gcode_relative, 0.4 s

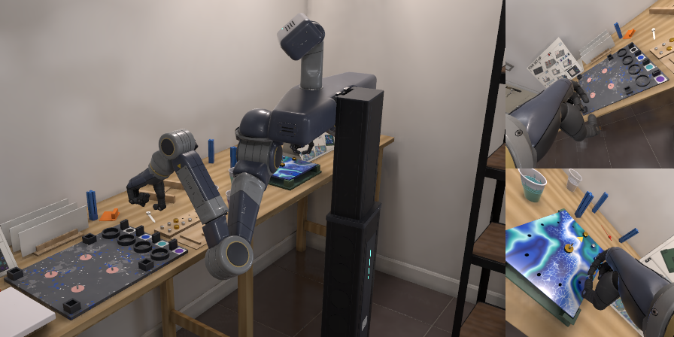R 361 -699 79, 0 1 -100, 100 7 0, 2, tips 18 34 107, 19 56 109, 6 45 63, -10 43 56, -22 41 51. L 322 379 274, 0 0 -100, -100 0 0, 15, tips 17 -26 107, 17 -68 108, 6 -44 74, -10 -40 66, -21 -39 60. Base. Camera -589 1463 934, 45 -82 -36, -88 -48 0

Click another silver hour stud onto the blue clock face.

T1 G91 G1 X-0.6 Y-1.9 Z-21.5 A0.4 B0.0 C-0.4 S0.2
